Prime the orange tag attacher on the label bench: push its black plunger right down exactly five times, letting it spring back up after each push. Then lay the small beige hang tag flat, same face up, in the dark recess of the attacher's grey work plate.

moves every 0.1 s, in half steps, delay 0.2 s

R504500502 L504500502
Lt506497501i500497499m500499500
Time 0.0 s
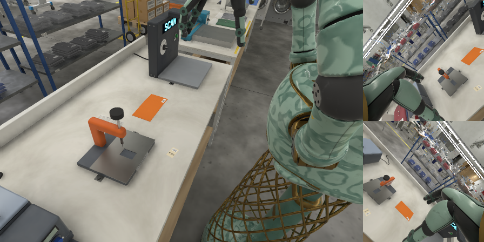C542 R537526405500600500407500536081t513490603i518589604m503590605e591523417 L517530341500600500593500464081t513510603i518411604m503411605e553528299

Lt531478501i501492497m500492499
Lt548452489i503479488m500481496
Lt542431472i504474481m500470487
Lt509426460i504478481m500472483
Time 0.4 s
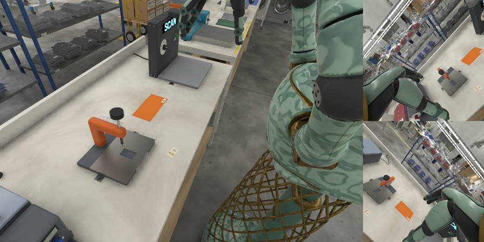C542 R537526405500600500407500536081t513490603i518589604m503590605e590523417 L517530341500600500593500464081t533499605i518406602m503405605e553528299

Lt486446468i502488488m500485489
Lt485473484i501496496m500492493
Lt494492494i499500500m500497498
Lt497506505i494519515m500515510
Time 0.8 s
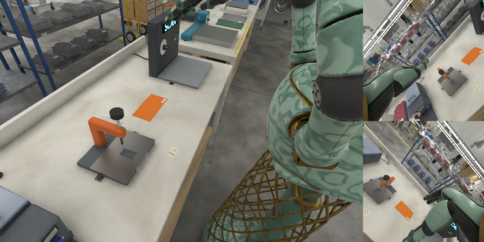C542 R537526405500600500407500536081t513490603i518589604m503590605e590523417 L517530341500600500593500464028t555420566i522383586m503376590e553528299

Lt491518511i492548522m500561515
Lt482530509i494566516m501584486
Lt473537499i498551505m502567462
Lt477529493i500526498m502530462
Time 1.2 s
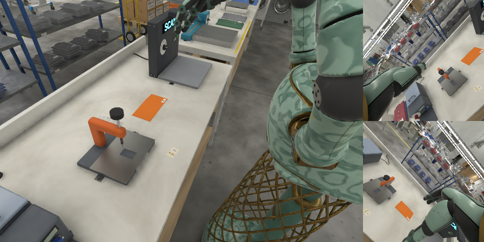C542 R537526405500600500407500536081t513490603i518589604m503590605e590523417 L517530341500600500593500464000t546427573i515417606m503415605e553528299

Lt486518494
Lt494507498m500501494
Lt498502499i500503499
L493510508500500503500t497502499i501505498
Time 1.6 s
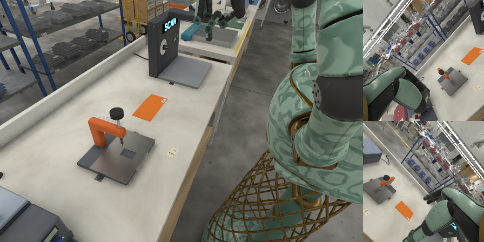C542 R537526405500600500407500536081t513490603i518589604m503590605e590523417 L517530341500600500593500464000t522459569i514454606m505463565e553528299

L478528517502502506500
L460548526503502508500i500503499
L445562533505502509500i500501500
L438568538506502511500
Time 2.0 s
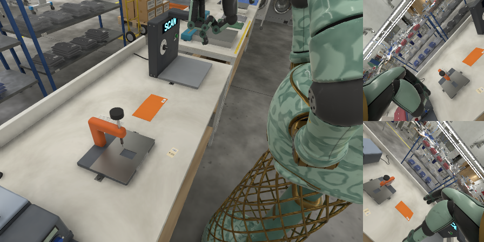C542 R537526405500600500407500536081t513490603i518589604m503590605e590523417 L515533343498600501593502464000t518462568i515459604m505464563e551529298

L437570539504502512500
L438570538504502512500
L439570539507502512500
L439572539507502512500
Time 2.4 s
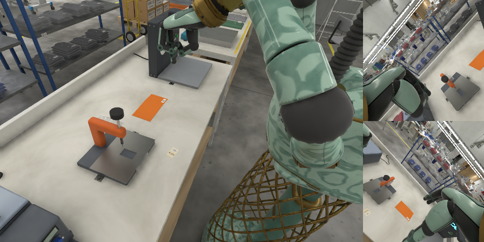C542 R536526405500600500407500536081t513490603i518589604m503590605e590523417 L499550352490599504592511463000t517462568i515460604m505464563e544535296

L438572538504504512500
L440572537504504512500
L440574537504502512500
L439574535504502512500
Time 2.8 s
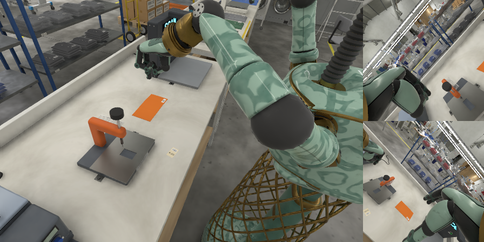C542 R537526405500600500407500536081t513490603i518589604m503590605e591523417 L484565360482598508590519461000t517462568i515460604m505464563e537541298

L439574535506502511500
L441576535506502511500
L442578533503502510500
R506502501 L450570526503500508500
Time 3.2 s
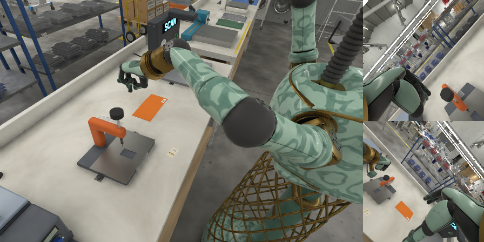C542 R537526405500600500407500536081t513490603i518589604m503590605e591523417 L470582368476596511588527461000t517462568i515460604m505464563e530547304

L462558522503500508500
L475544514
L486530508
L494516505
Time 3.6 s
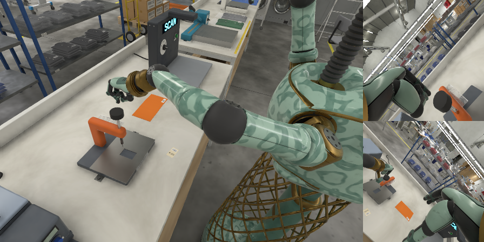C542 R536526405500600500407500536081t513490603i518589604m503590605e591523417 L460595373472595513586531460000t517462568i515460604m505464563e525555312

L501506502501500502500
hold
hold
hold
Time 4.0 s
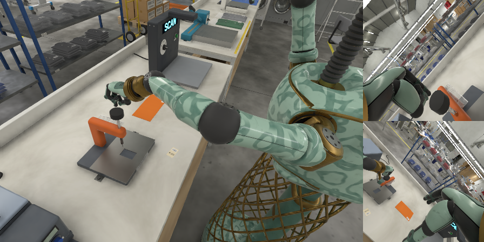C542 R537526405500600500407500536081t513490603i518589604m503590605e591523417 L458599374470595514586533460000t517462568i515460604m505464563e523557314

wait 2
L507500502
hold
L507498499
hold
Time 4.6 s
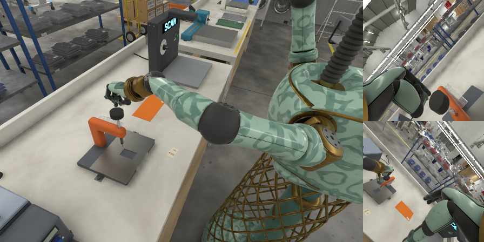C542 R537526405500600500407500536081t513490603i518589604m503590605e591523417 L458599375470595514586533460000t517462568i515460604m505464563e523557314

hold
L504522502
L502546503
L504560502
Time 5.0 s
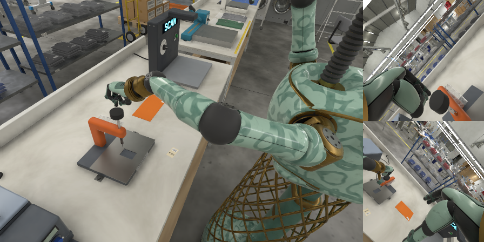C542 R537526405500600500407500536081t513490603i518589604m503590605e591523417 L458599374470595514586533460000t517462568i515460604m505464563e523557314

L504564502
L503560500i500499500e491542507
L503548500
L501534502i499499500
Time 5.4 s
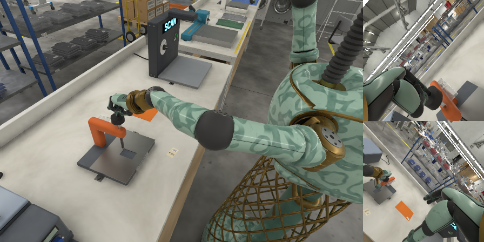C542 R537526405500600500407500536081t513490603i518589604m503590605e591523417 L458610375470594514586533461000t517462568i515460605m505464563e522562315

Li499498501
Li500504499
Li501505499
L494518502
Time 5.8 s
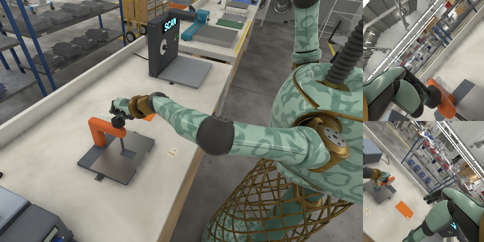C542 R538526404500600500407500536081t513490603i518589604m503590605e590523417 L459614374469594515585534461000t517462568i514456606m505464563e521566315

L494492502i501505498
L496460501
L500442500i500503499
L506442501i500503499
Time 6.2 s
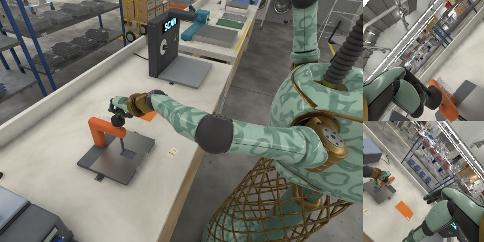C542 R537527405500600500407500536081t513490603i518589604m503590605e590523417 L458611375470594514586534461000t517463568i515461604m505464563e521565315

L507464499i500499500
L507494499
L506536498
L506566498i499496501
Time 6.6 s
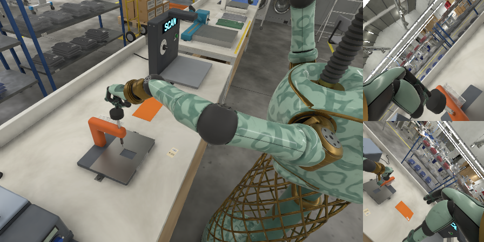C542 R536527405500600500407500536081t513490603i518589604m503590605e591523417 L457602375470595514586533460000t517463568i515463604m505464563e523559315

L506568501i499497501
L503558500
L500540500
L500526500i500499500
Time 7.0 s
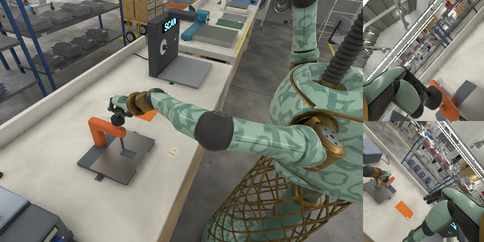C542 R538526405500600500407500536081t513490603i518589604m503590605e591523417 L458611375470594514586533461000t517463568i515461604m505464563e522563315

hold
L496516501
L496490501e500498500
L498460501
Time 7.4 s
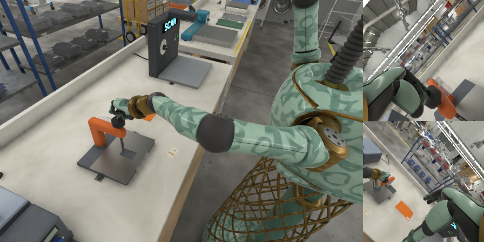C542 R538526405500600500407500536081t513490603i518589604m503590605e590523417 L459614375469594514585534461000t517463568i514459605m505464563e521565315

L500444500i500499500
L503442500i500499500
L504464499i500499500
L507494499
